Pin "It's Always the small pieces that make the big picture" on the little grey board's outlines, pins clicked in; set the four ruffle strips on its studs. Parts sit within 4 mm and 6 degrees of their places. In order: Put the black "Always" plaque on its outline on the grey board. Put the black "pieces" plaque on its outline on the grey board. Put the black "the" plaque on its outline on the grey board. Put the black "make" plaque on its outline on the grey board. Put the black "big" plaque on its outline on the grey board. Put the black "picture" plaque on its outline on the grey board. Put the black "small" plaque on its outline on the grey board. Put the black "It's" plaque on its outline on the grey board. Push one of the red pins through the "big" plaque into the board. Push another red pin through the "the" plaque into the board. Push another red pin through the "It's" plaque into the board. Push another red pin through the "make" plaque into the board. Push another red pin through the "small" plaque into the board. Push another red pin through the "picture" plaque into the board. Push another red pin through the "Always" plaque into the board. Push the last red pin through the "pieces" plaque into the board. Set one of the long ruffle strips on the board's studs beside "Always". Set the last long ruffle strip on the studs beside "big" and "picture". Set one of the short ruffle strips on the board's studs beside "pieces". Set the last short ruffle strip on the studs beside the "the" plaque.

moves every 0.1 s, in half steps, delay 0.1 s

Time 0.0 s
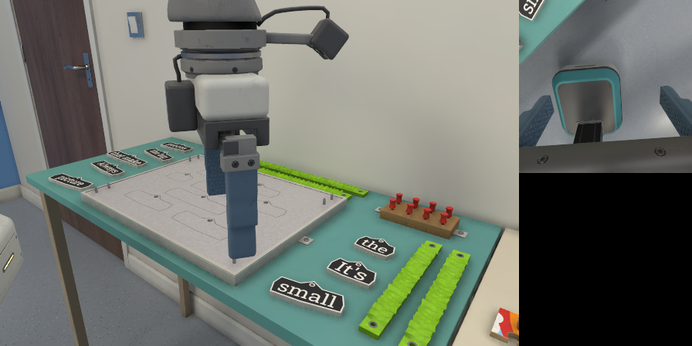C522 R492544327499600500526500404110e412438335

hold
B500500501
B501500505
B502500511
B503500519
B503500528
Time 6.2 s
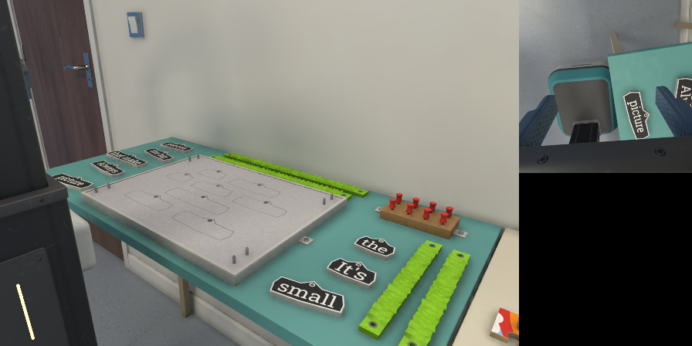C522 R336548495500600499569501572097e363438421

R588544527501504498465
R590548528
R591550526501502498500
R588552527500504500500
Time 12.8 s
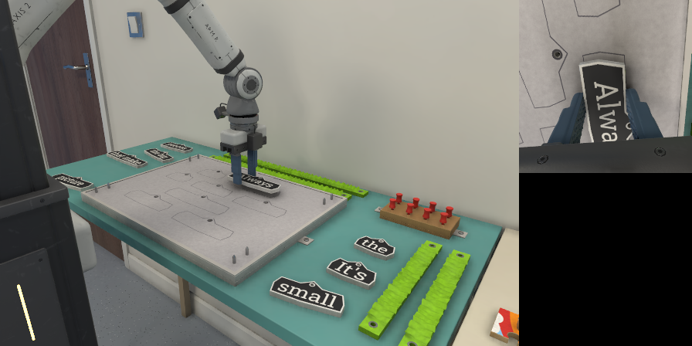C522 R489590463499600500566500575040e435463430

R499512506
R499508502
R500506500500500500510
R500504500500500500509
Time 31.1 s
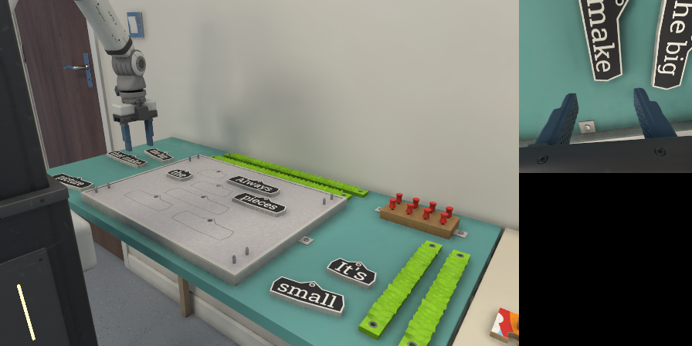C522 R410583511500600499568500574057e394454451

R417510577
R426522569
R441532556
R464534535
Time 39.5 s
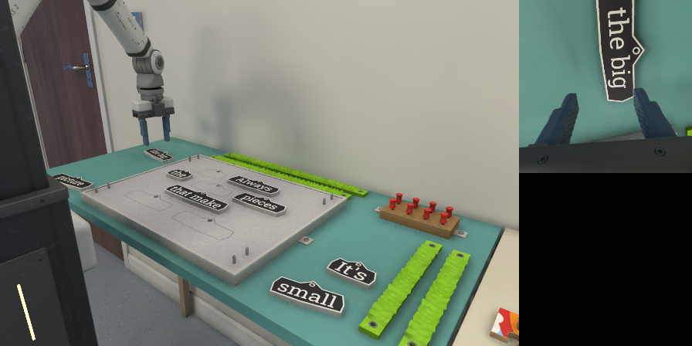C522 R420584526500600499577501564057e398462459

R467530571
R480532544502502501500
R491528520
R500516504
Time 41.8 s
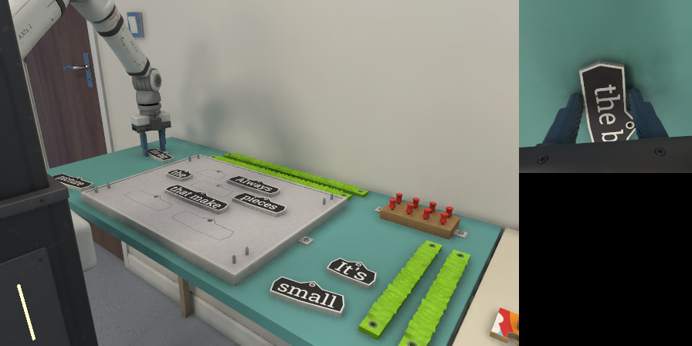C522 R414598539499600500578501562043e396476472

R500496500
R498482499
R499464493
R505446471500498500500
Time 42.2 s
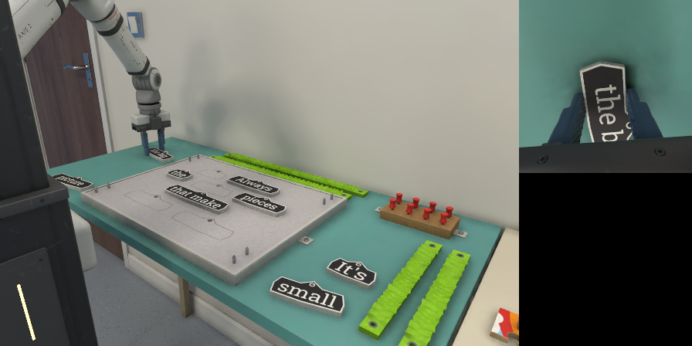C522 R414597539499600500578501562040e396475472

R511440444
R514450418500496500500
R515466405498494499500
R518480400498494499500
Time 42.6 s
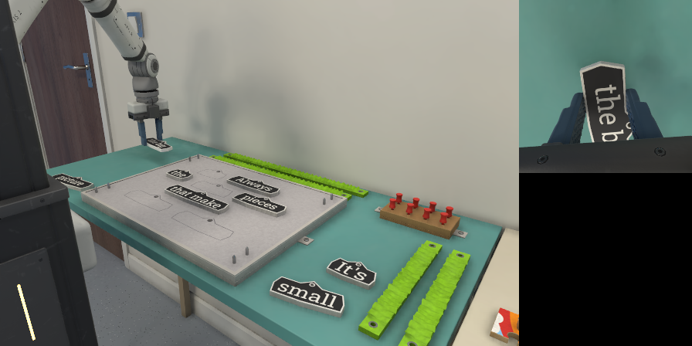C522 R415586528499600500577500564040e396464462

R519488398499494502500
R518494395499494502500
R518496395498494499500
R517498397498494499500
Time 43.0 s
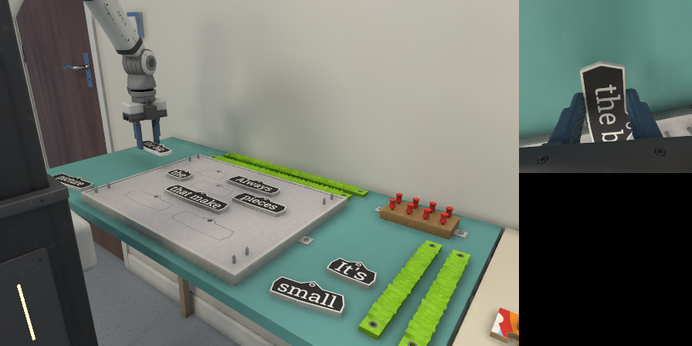C522 R419582507499600500574501567040e397454449

R519500398500494500500
R520502396500494500500
R518500395498494499500
R517500397498494499500
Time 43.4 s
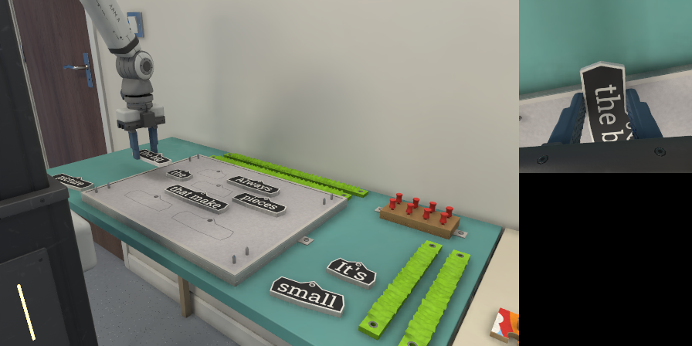C522 R423582485499600500571500570040e399447437

R517500397498494499500
R520504396498494499500
R518508400500494500500
R516518412500496500500
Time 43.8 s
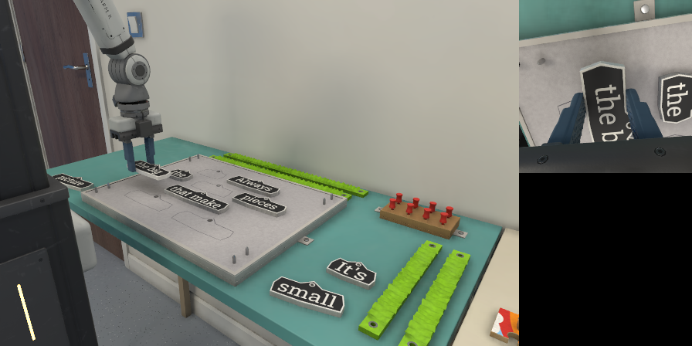C522 R427583463499600500568500573040e400443426

R513526429498498499500
R509528457498498499500
R505524480
R501514494
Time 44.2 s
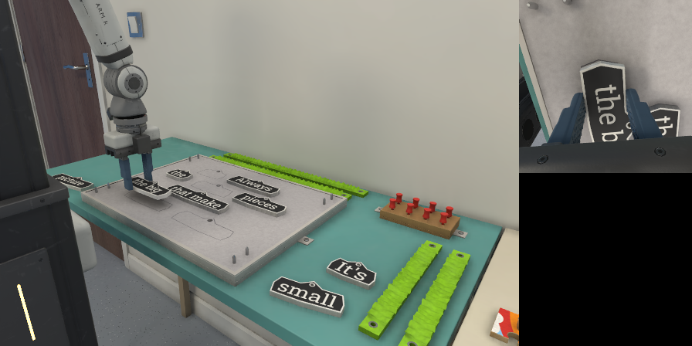C522 R430587448499600500566500575040e404443422

hold
hold
R498506499
R500514500
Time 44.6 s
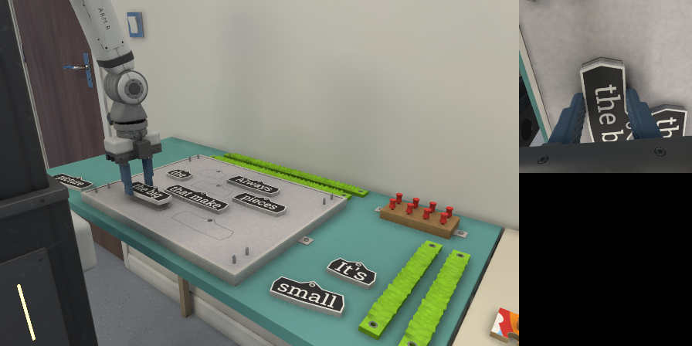C522 R430589447500600500566500575040e406444423

R500516500
R499512502
R500508500
R500506500500500500510
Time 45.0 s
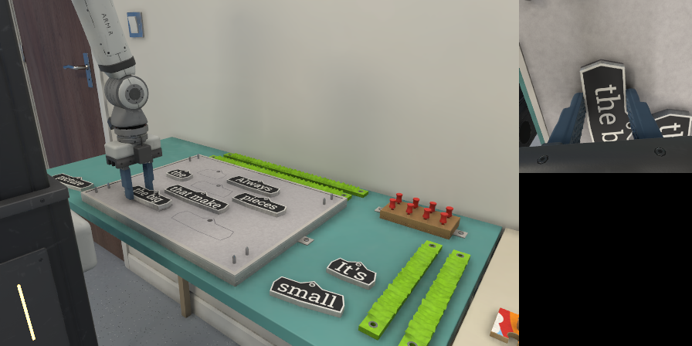C522 R430592447499600500566500575040e408445426

R500502500500500500509
hold
hold
R500498500
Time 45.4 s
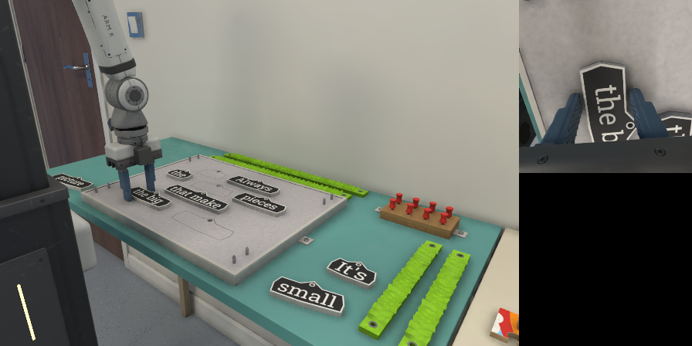C522 R430593447499600500566500575049e409446426

R499482502
R494466506
R473458524500498500500
R450462543500496500500
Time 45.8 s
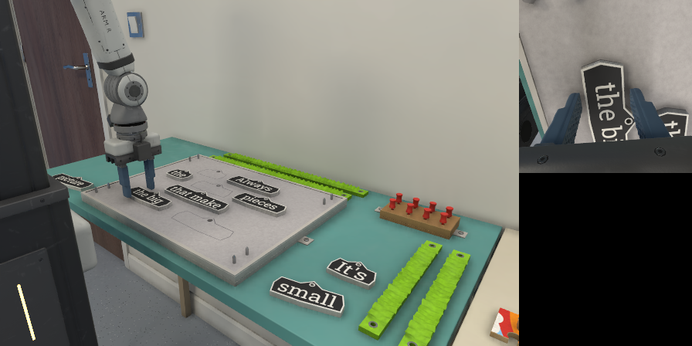C522 R429589447500600500566500575049e405444424

R432472555500496500500
R421484558500494500507
R413494556499494502500
R408498553501494503500
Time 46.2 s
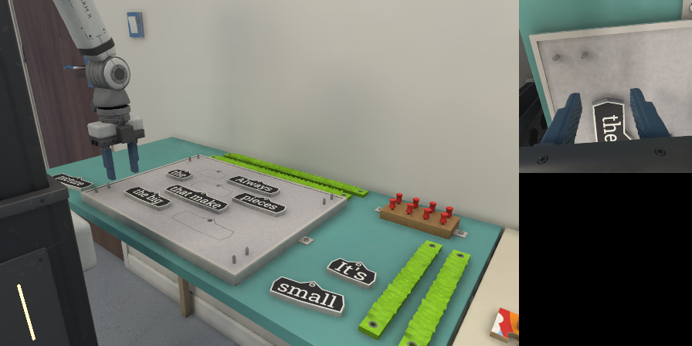C522 R416583457500600500563500577049e394440424

R405500550502494501500
R404500547502494501500
R404502547501494503500
R405504545499494502500
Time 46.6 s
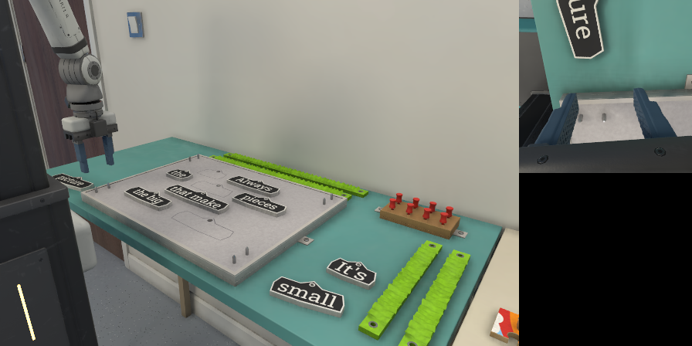C522 R397583468500600500560500580056e385441428

R405508545500494500500
R408514544502494501500
R423526539501494503500
R439532530
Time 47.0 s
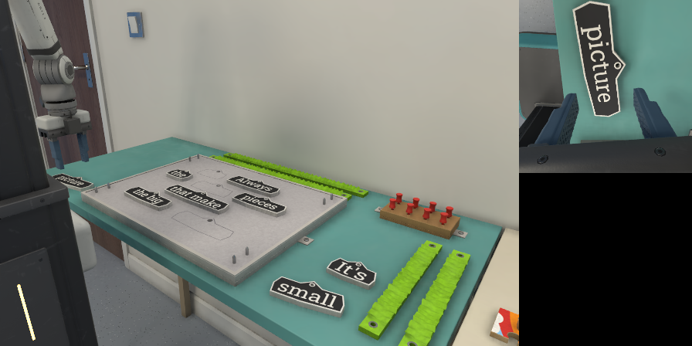C522 R377584477501600499556500583056e376443435

R464532519
R483526509
R495516501
hold
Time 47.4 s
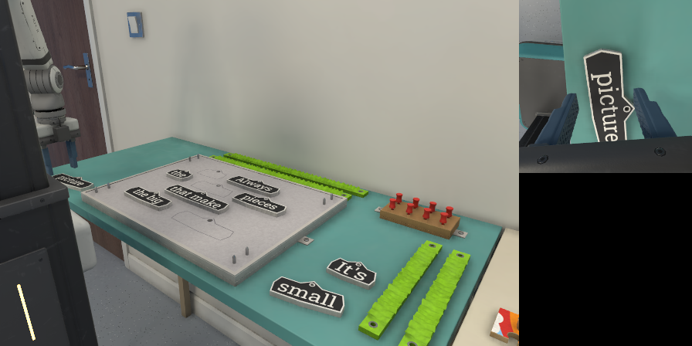C522 R369591481500600499555501583056e371447443

R500500500
hold
R502500501500498500500
R500500500
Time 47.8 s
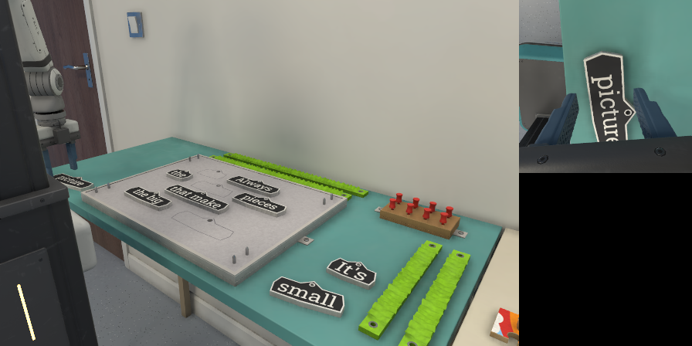C522 R368591481500600499555501583056e371448444

R500506500500500500500
R500516500
R502524501
R502524501
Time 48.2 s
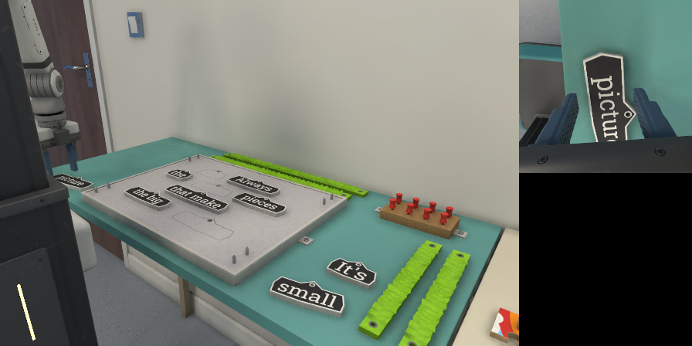C522 R369593481500600499555501584056e371448445

R500518500
R500512500
R500508500
hold
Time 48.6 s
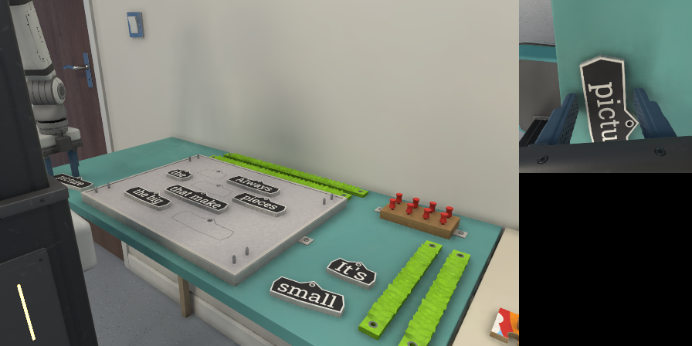C522 R369597481500600499555501584056e371451449

hold
R500498500500500500478
hold
R500500500
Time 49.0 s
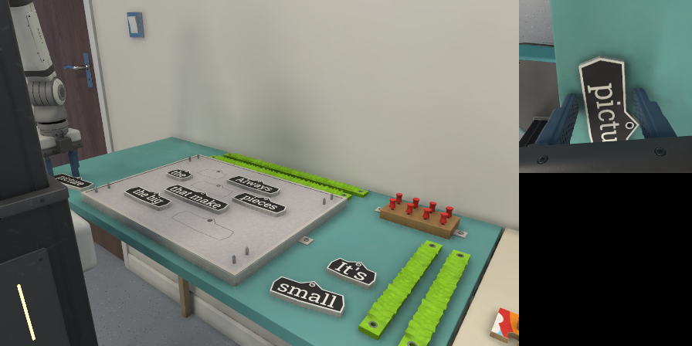C522 R369597481500600499555501584054e371451450

hold
hold
hold
R500498500
R501480498
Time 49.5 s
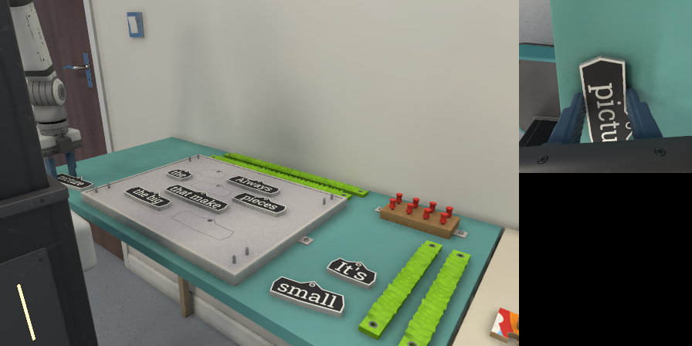C522 R369597481500600499555501584040e371451450

R509458496
R536444486500502500500
R567442476
R590454466500504500500
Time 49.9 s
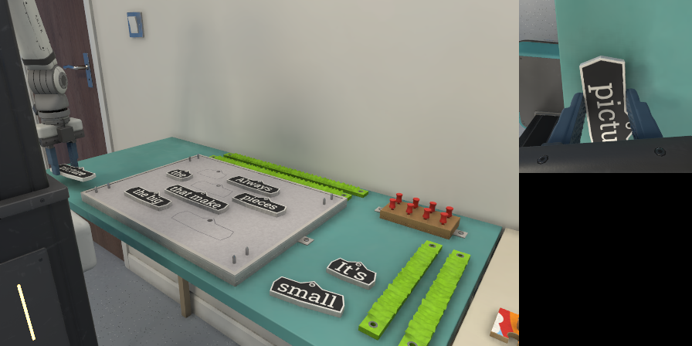C522 R374589480499600500555501583040e373447442

R602470462
R606484459499504497500
R609492458499504497500
R608496456499504497500
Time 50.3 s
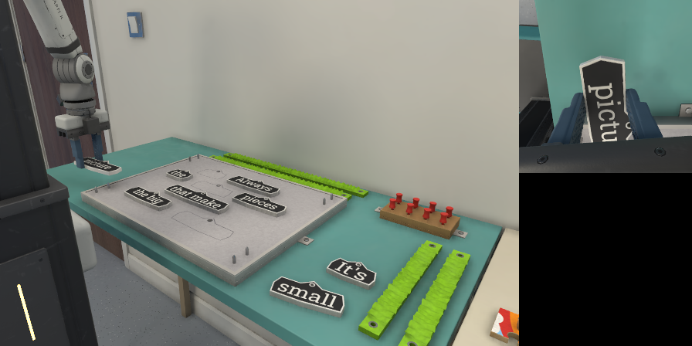C522 R395583472499600500557501582040e383442431

R609500454498504499500
R605500449498504499500
R602500443501504498500
R596500433501504498500
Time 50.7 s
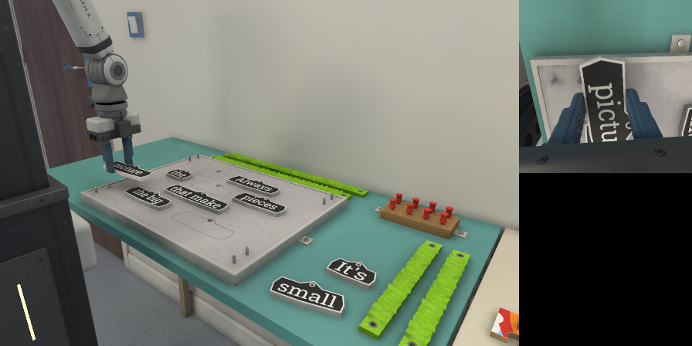C522 R417582462499600500560501580040e393441426

R591502425499504497500
R587502423498504499500
R585500420498504499500
R586500418498504499500
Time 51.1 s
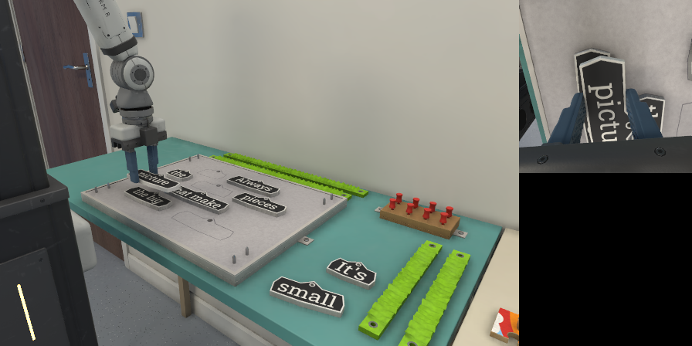C522 R435582447499600501562500578040e402441419

R583502419498504499500
R583504419498504499500
R582508420498504499500
R574516427498504499500
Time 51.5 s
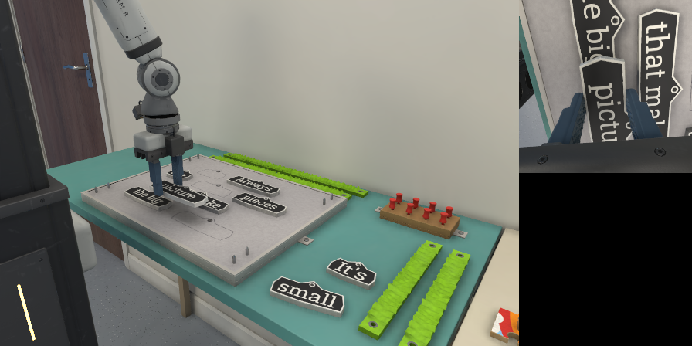C522 R452583430499600501564501577040e411442411

R562526439
R541530461499502497500
R520528481
R506518494
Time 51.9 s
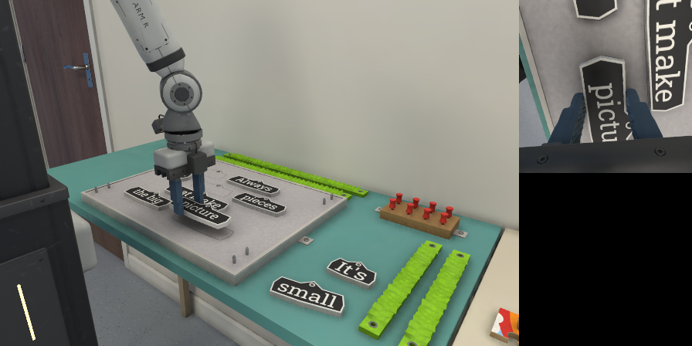C522 R463588419499600501566500575040e421446407

hold
hold
hold
R499506502
R499512502
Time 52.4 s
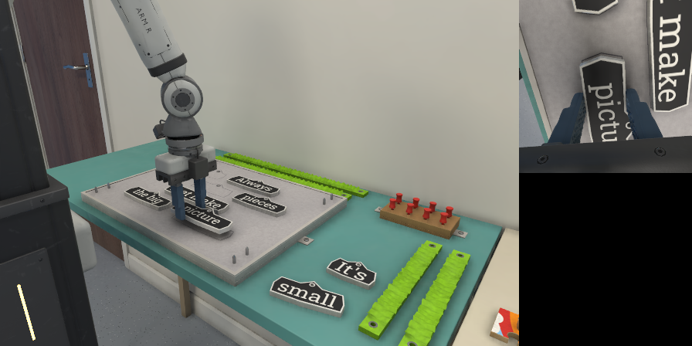C522 R464589419500600500566500575040e423447407

R500514500
R500512500
R500508500
R500506500500500500510
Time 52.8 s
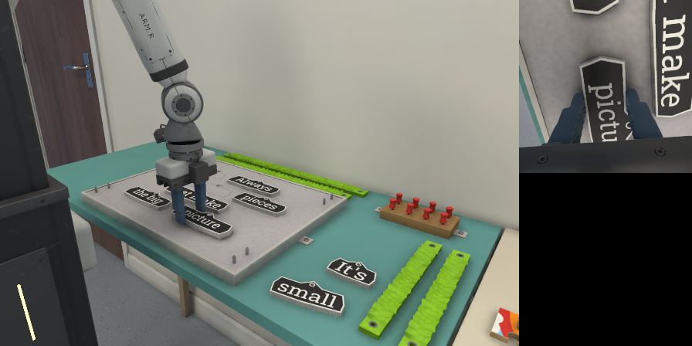C522 R464592419500600500566500575040e426449408

R500502500500500500509
hold
hold
R500498500
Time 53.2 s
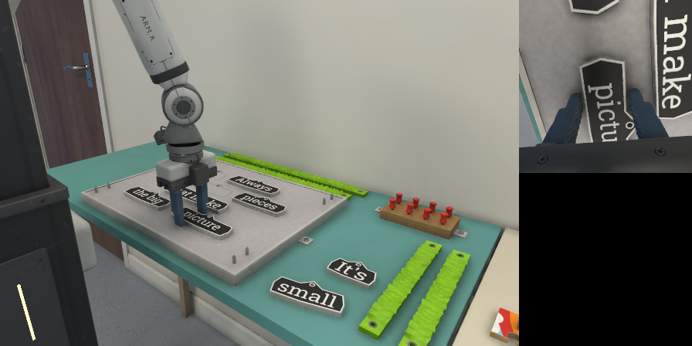C522 R464593419499600500566500575049e426449408

R500486500
R500470500
R500450500
R500438500
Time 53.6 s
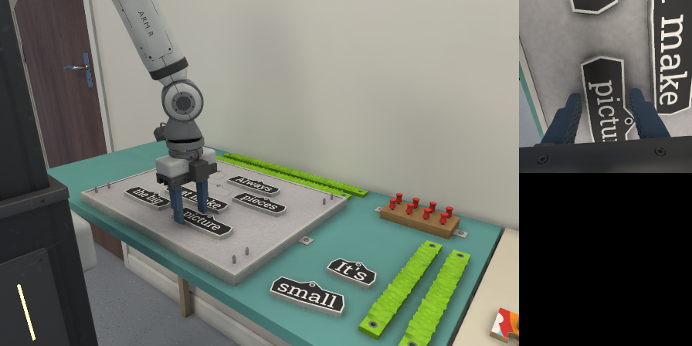C522 R464590419500600500566500575049e424448407

R500444500
R500456500
R500476500
hold
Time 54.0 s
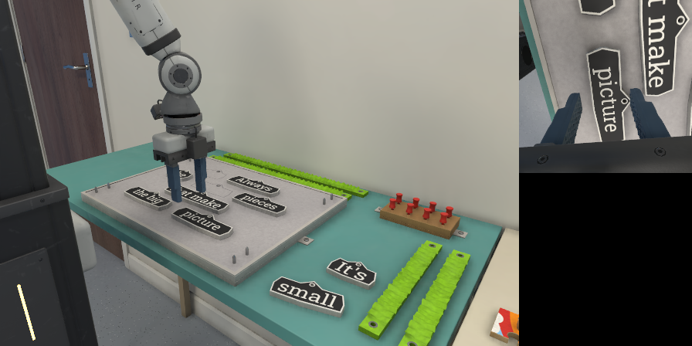C522 R464578419500600500566500575049e414442404

hold
hold
B499500500
B494500499
